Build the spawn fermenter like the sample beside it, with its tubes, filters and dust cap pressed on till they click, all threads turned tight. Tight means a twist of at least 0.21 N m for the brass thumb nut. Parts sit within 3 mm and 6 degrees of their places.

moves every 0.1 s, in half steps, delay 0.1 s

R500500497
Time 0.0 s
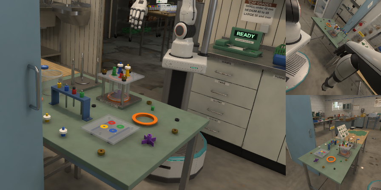C522 R504580783501600500479500402136t521485675i530648677m506649678r482650673l460647646e576483748

B503500500
B512500500
R500498497 B523501500
B535501500
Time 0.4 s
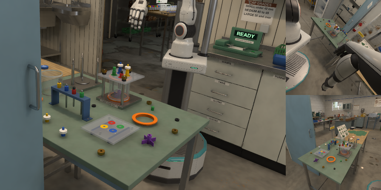C522 R503580779501600499479499402136t521484675i530648677m506649678r482650673l460647646e575483743

B544502500
B553502501
B559502501
B563502500
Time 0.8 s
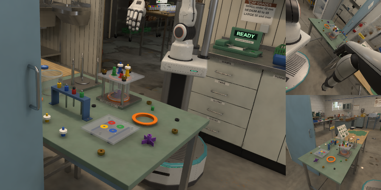C522 R499579756501600499479499402136t521484675i530648677m506649678r482650673l460647646e571483721

B565502500
B565502500
R501500499 B563502501
B558502501
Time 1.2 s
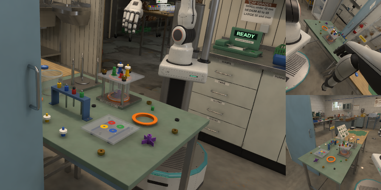C522 R495579732501600499479500402136t521484675i530648677m506649678r482650673l460647646e567483700

B551502500
B544502500
B534501500
B524501500
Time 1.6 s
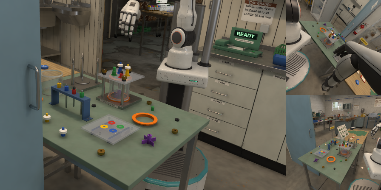C522 R491580709501600500479500402136t521484675i530648677m506649678r482650673l460647646e562483674

B512500500
hold
hold
hold
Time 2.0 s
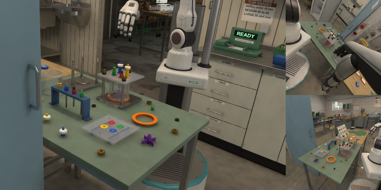C522 R490580706501600500479500402136t521484675i530648677m506649678r482650673l460647646e562483671

hold
hold
hold
Ri501500500m501500500r500485502l500497502
Ri503500500m502500500r501441491l502469509
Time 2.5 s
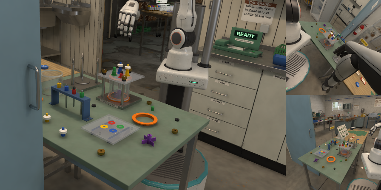C522 R490580706501600500479500402136t521484675i530648677m506649678r482649673l460647646e562483671

Ri503500500m503500500r502417458l509424494
Rr503431425l510415454
Rr502470436l506447436
Rr501495467l501487453
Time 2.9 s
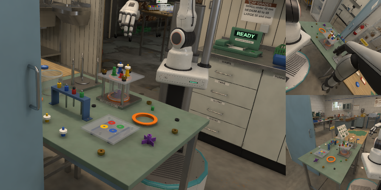C522 R490580706501600500479500402136t521484675i533648677m509649678r485557613l469557621e562483671

Ri501500500r501500492l500501479
Ri501498501r501500497l501501493
R500486497t500506501i500491501m500494500l501501495
R500462497t500511502i500486501m500488500
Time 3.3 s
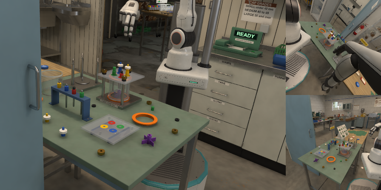C522 R490579706501600499479500402136t521484675i534647678m509649678r486557595l470555587e562483671

R489458483500502500500t500512501i500488500m500488500
R471470462501508499500t500512500i500490499m500488500
R452492438503512497500t500510500i500489500m500488500
R441512427501514499500t500511500i500488500m500488500
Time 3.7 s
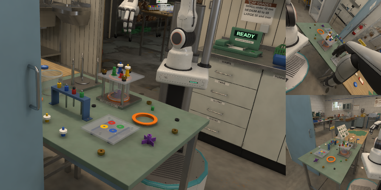C522 R486572701502600501475501403110t522500677i533629678m509633678r486557594l470556585e564483668

R434526419503516500500t500512500i500487500m500488500
R433528418501516501500t500510500i500488500m500488500
R433528415501516501500t500510500i500488500m500488500
R434528416501516501500t500510500i500488500m500488500
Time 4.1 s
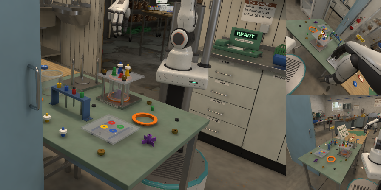C522 R472578684505600503465504407080t522514677i534613678m509617678r486557594l470556585e563483668

R434528416501516504500t500510500i500488500m500488500
R434526419501516504500t500510500i500488500m500488500
R436528418501516504500t500510500i500488500m500488500
R433528418501516504500t500510500i500488500m500488500
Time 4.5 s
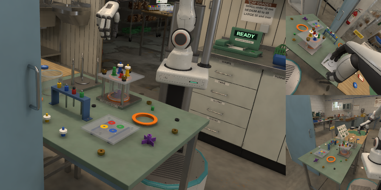C522 R457584667507600505454507412052t522526677i534598678m509601678r486557594l470556585e557484669

R433528418500516503500t500511500i500494500m500488500
R433526418500516503500t500511500i500494500m500495500
R436528418500516503500t500512500m500494500
R434528419501516504500t500505499i500496499m500496499r500500499
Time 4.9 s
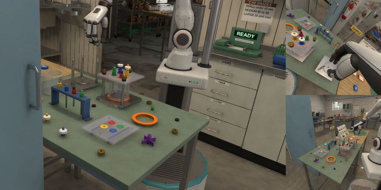C522 R443590649509599506444510418028t522540677i534588678m509589678r486557594l470556585e546485668

R434528419503516503500t501517495i499490497m500488496r500501496l501500497
R433528418501518501500t500503500i500499500m500499500r499500500l501500500
R434528419500518503500t501512497i499496499m500496499r500500499l500500499
R436528421501516504500t499494502i501505501m500505502r500500502l500500502
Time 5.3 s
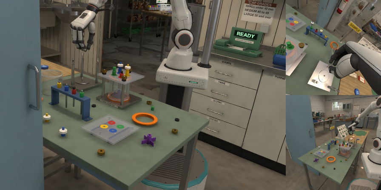C522 R429596632511599507434513426010t522551675i533582677m509582677r486557592l470556584e533489663

R434528419503516503500t499496501
R433528418501516501500i501504501
R433528418500516503500t500498501
R434526419501516504500
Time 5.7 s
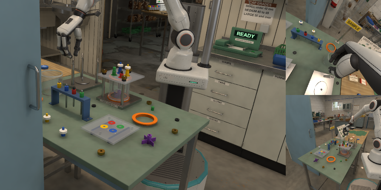C522 R416602616513599508427515433016t521548676i534585678m509585678r486557594l470556585e523495658

R436526421503516503500
R434528419501516501500
R436532421501516501500
R435536424501516501500
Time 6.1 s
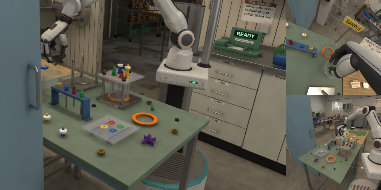C522 R400609597515598509419517444017t521547677i534585678m509586678r486557594l470556585e506510645

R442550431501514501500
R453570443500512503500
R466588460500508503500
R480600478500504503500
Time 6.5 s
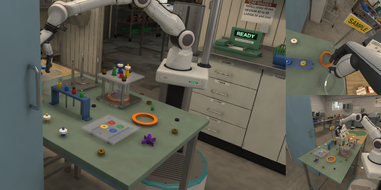C522 R388622583517598509414519452017t521547677i534585678m509586678r486557594l470556585e495528636

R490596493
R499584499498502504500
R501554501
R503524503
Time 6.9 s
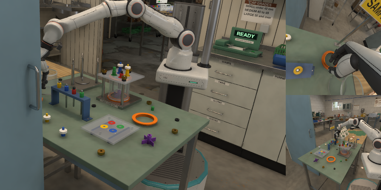C522 R386641581517598509413519454017t521547677i534585678m509586678r486557594l470556585e491536634

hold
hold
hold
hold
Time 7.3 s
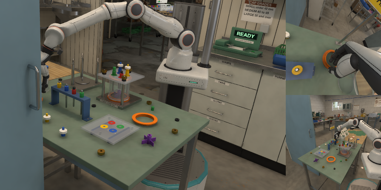C522 R386642581516598508413518454017t521547677i534585678m509586678r486557594l470556585e491536634

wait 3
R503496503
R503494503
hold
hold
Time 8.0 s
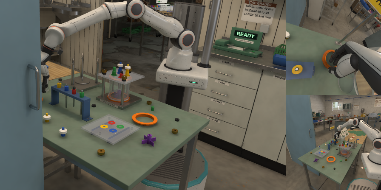C522 R386642581516598508413518454017t521547677i534585678m509586678r486557594l470556585e492535635

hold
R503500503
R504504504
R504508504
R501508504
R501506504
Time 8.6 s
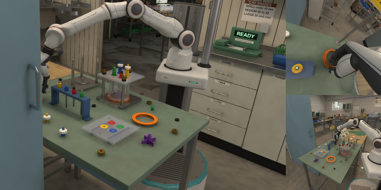C522 R387643582516598508413518454017t521547677i534585678m509586678r486557594l470556585e491535635

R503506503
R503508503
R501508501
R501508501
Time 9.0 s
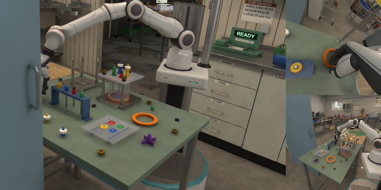C522 R387646582516598508413518454017t521547677i534585678m509586678r486557594l470556585e491536635

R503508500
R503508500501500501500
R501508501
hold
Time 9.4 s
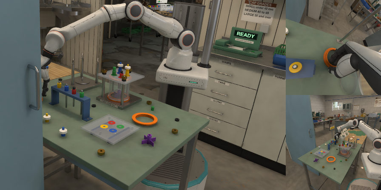C522 R387648582515598509413518454017t521547677i534585678m509586678r486557594l470556585e491538634

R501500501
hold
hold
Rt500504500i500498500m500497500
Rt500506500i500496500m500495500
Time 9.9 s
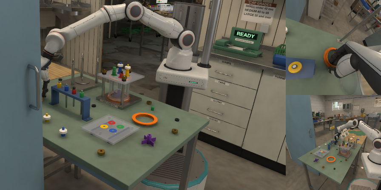C522 R386649582515598509413518454016t521548677i534585678m509585678r486557594l470556585e490538634

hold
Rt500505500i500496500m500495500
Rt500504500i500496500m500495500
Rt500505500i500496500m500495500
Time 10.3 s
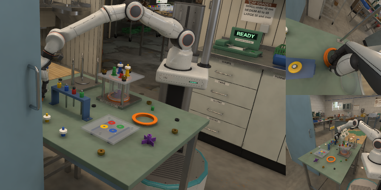C522 R386649582515598509413518454004t522554677i534579678m509579678r486557594l470556585e490538634

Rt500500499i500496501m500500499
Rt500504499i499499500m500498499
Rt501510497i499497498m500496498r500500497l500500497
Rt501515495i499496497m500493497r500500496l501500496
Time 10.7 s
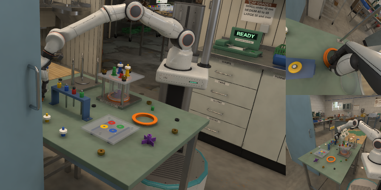C522 R386649582515598509413518454002t522555677i534577678m509578678r486557593l470556584e490538634

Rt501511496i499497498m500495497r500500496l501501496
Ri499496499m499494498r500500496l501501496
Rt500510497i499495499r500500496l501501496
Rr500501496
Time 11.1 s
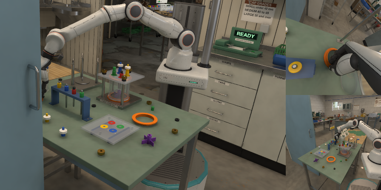C522 R386649582515598509413518454000t522556676i534578678m509577678r486557587l470557579e490538634

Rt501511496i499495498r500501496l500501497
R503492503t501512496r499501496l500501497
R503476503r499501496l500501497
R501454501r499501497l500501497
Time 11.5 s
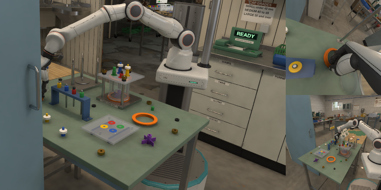C522 R386647582515598509413518454000t522556676i533577678m509577678r486558582l470558575e491537634

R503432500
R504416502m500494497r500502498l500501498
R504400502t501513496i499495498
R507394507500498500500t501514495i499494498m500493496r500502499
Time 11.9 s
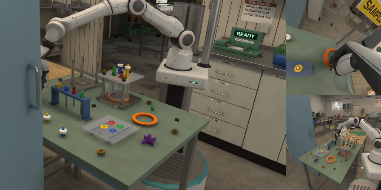C522 R387630582515599509413517454000t522556676i533577678m509577678r486560580l469560572e494529636

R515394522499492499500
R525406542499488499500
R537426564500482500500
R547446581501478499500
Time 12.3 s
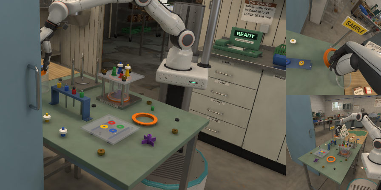C522 R391611590513599510417516446000t522556676i534578678m509577678r486561579l469560572e501516642

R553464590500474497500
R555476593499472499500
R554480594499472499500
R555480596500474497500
